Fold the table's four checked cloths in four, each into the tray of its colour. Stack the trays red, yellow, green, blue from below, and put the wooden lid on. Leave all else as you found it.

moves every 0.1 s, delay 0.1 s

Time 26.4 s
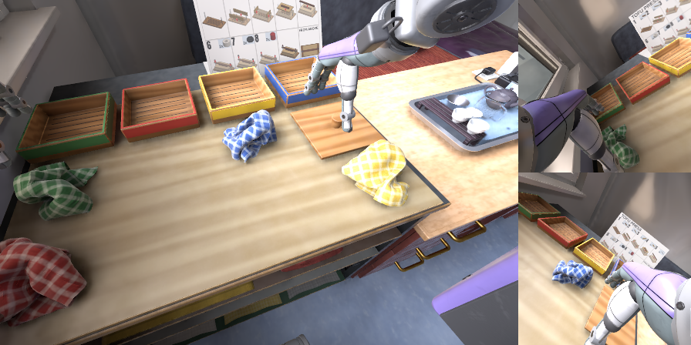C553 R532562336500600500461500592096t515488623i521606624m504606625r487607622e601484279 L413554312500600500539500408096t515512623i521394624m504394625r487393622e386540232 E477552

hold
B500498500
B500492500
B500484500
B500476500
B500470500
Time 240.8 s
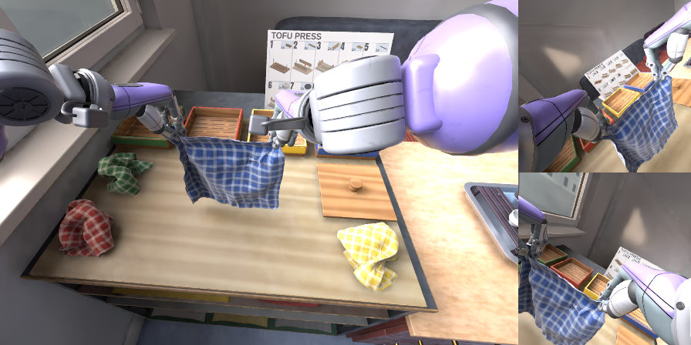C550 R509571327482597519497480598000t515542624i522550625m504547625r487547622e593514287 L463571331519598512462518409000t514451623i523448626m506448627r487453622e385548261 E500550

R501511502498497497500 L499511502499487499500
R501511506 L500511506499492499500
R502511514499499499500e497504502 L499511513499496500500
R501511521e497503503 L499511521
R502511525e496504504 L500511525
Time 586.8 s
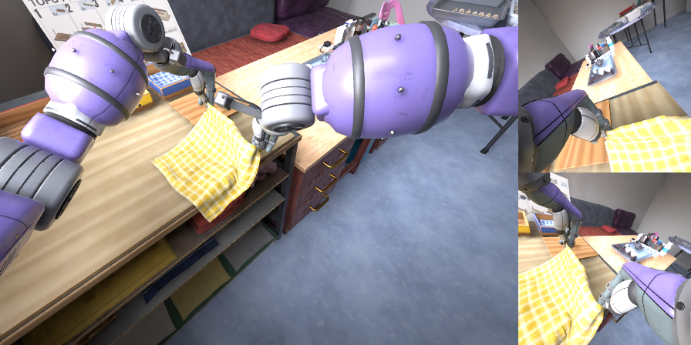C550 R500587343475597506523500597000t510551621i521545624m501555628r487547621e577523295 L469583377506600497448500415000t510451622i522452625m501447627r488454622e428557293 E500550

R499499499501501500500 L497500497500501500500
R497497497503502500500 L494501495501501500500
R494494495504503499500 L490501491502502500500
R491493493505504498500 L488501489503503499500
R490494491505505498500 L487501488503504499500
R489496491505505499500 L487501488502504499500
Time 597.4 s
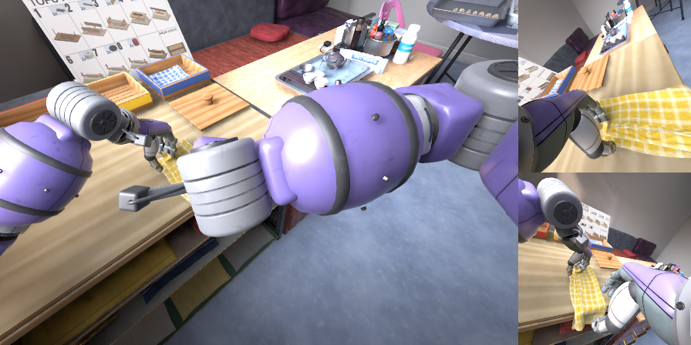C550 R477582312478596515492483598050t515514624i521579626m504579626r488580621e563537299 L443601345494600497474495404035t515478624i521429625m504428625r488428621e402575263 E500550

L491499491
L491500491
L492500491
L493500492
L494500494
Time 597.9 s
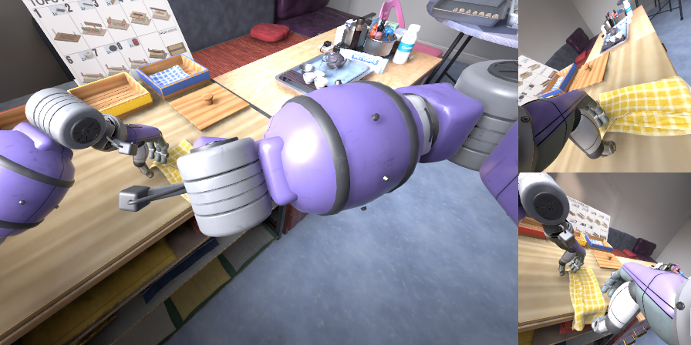C550 R477582312478596515492483598050t515514624i521579626m504579626r488580621e563537299 L439601340494600497474495404035t515478624i521429625m504428625r488428621e398574258 E500550

L495497495
L496494496
L496488496
L498484497
L500479498504497496500
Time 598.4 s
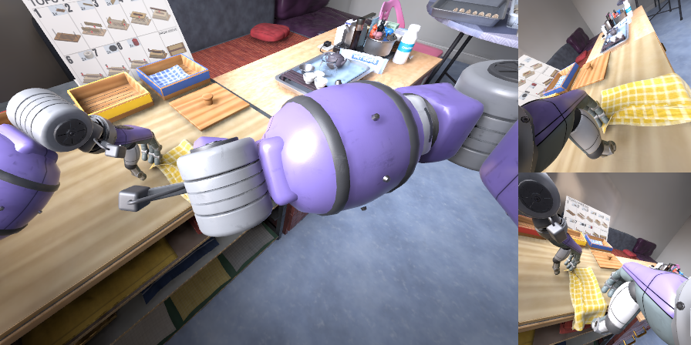C550 R477582312478596515492483598050t515514624i521579626m504579626r488580621e563537299 L437599338494600497474495404035t515478624i521429625m504428625r488428621e395572256 E500550

L504476498508495492500
L509472498510493490500
L513469498510493490500
L514472499509494492500
L512478500507496494500
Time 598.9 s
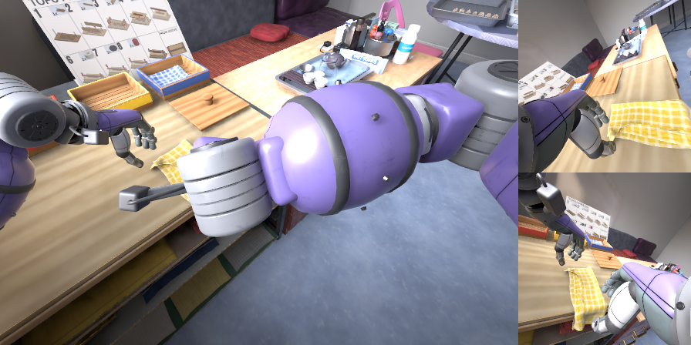C550 R477582312478596515492483598050t515514624i521579626m504579626r488580621e563537299 L440585337506599509483510402035t515478624i521429625m504428625r488428621e393571253 E500550

L507488500
hold
L500500500
hold
R501500500t500498500i500502500m500502500r500502500 L499501501
R506500503t500495500i500505500m500506500r500505500 L497506504499501501500
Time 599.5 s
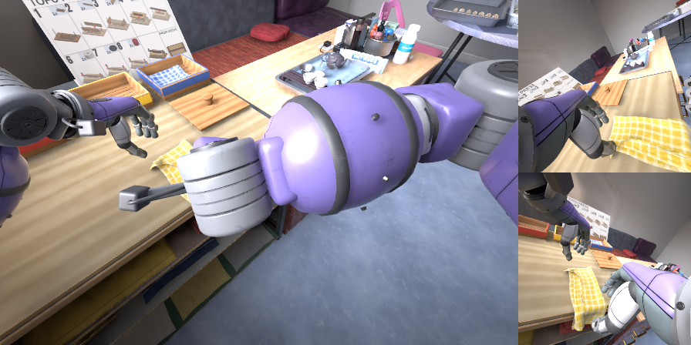C550 R477582312478596515492483598050t515514624i521579626m504579626r488580621e563537299 L443579337511598516487517402035t515478624i521429625m504428625r488428621e394572253 E500550

R513499506501498500500 L495512508497501502500
R521498509502496501500e530494493 L493518513495502504500
R526498511503495501500 L491522515494503506500
R528498512503495501500 L491523515494503506500
R529498511503495500500 L491522513494503506500
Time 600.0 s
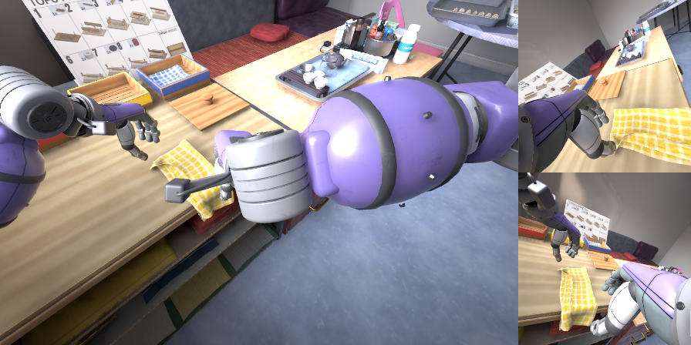C550 R485581316476596516488480597060t515510624i521584626m504585626r488585621e574535296 L440586341506599509483510402035t515478624i521429625m504428625r488428621e395572256 E500550

R528497509503495500500 L493519511493503507500
R528497508502495501500e535493481 L495517508493503507500
R527497508502495501500 L498514505495502505500
R527496507503496501500 L499511502496502504500
R529496506504497501500 L501510500
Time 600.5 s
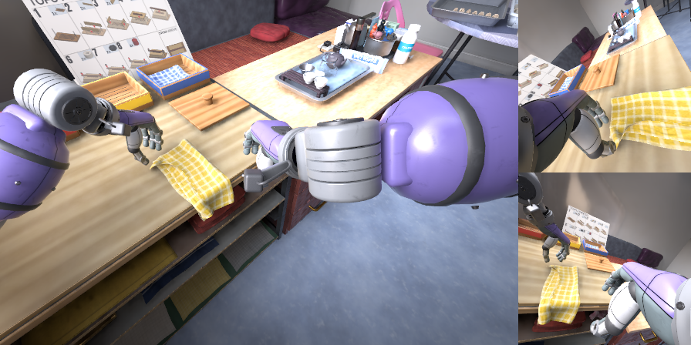C550 R500579321474595519478475594060t515510624i521584626m504585626r488585621e592533287 L437596346495600497478496403035t515478624i521429625m504428625r488428621e399572262 E500550

R529496504503497501500 L502508498
R529496503503497501500 L502508496
R526496503503497501500e526496473 L502506495
R519497502503497501500e518496479 L503505494
R512498501503498501500e513498485 L504503494
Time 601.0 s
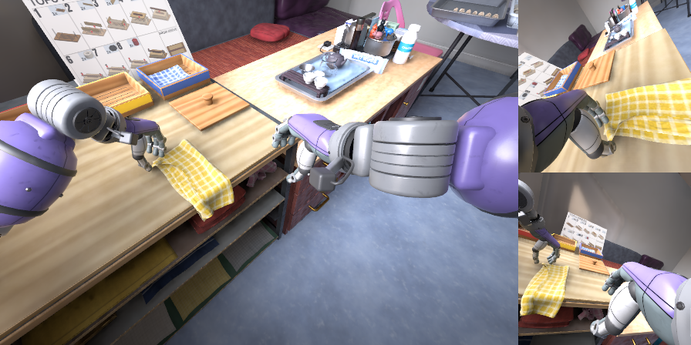C550 R514577323471593523474469591060t515510624i521584626m504585626r488585621e608533273 L437600345494600496477495403035t515478624i521429625m504428625r488428621e399573261 E500550

R505499500502499501500 L503501494
L503501493
L504500493
L504500492
L504500491
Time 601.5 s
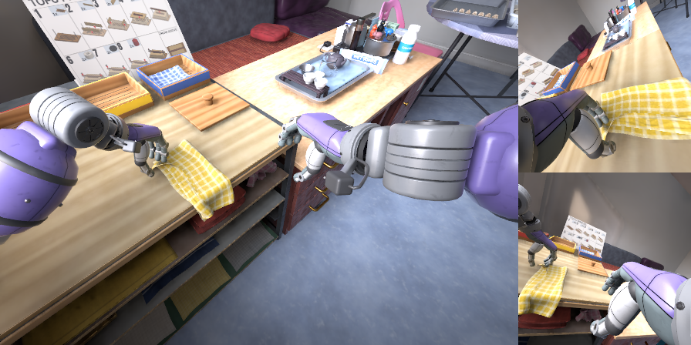C550 R516577323469592525473467590060t515510624i521584626m504585626r488585621e611532269 L439601341494600496477495403035t515478624i521429625m504428625r488428621e399574259 E500550

L505500491
L505500491
L505500491
L505500491
L506500491
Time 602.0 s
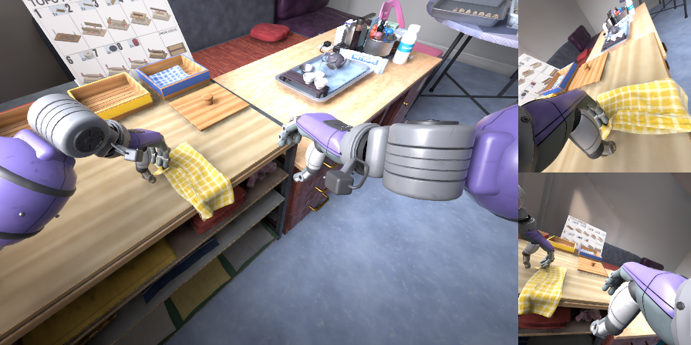C550 R516577323469592525473467590060t515510624i521584626m504585626r488585621e611532269 L442601337493600496477495403035t515478624i521429625m504428625r488428621e398574257 E500550

L506500492
L505500492
L505500492
L505500492
L506500492
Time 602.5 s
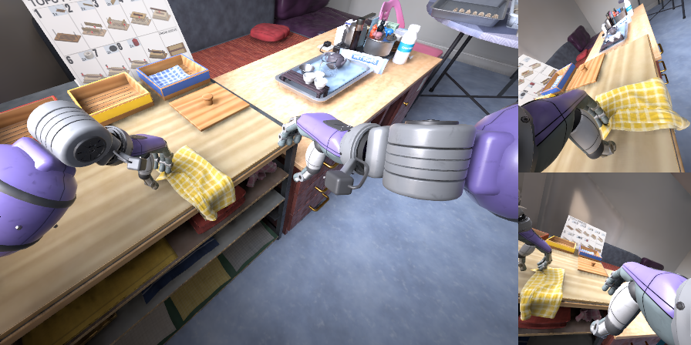C550 R516577323469592525473467590060t515510624i521584626m504585626r488585621e611532269 L445601332494600496477495403035t515478624i521429625m504428625r488428621e397575255 E500550

L505500492
L505500492
L505500492
L506500493
L506500493
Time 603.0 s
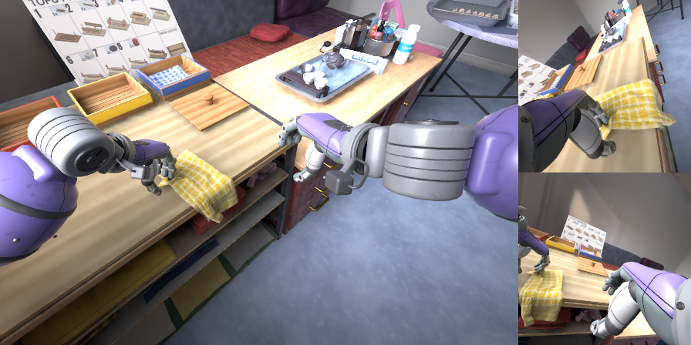C550 R516577323469592525473467590060t515510624i521584626m504585626r488585621e611532269 L447601328494600496477495403035t515478624i521429625m504428625r488428621e397576254 E500550

L506500492
L506500492
L505500494
L504501496
L502501498
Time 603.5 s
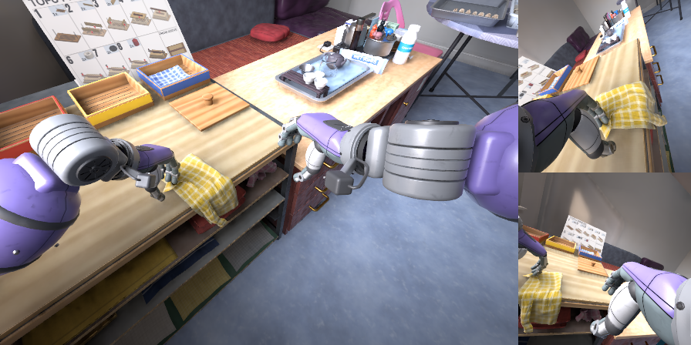C550 R516577323469592525473467590060t515510624i521584626m504585626r488585621e611532269 L450601324493600496477495403035t515478624i521429625m504428625r488428621e397577253 E500550

hold
hold
hold
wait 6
L499498501501497499500t500499500r500504500
L499495502501494498500t500492499i500504500m500502500r500506500
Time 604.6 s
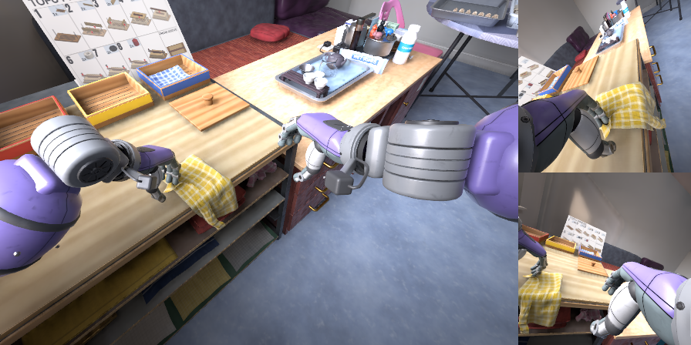C550 R516577323469592525473467590060t515510624i521584626m504585626r488585621e611532269 L450601324494600496477495403035t515478624i521429625m504428625r488428621e397577252 E500550

L498493502502491498500t500498500i500502500r500501500
L497492503502489497500t500495500i500503500r500503500
L497494503502488497500t501484496i500509498m500505499r500503500
L498496502502487497500t500499500i500503500m500504500r500502500
L499499502502486498500t501492498i500505499m500503499
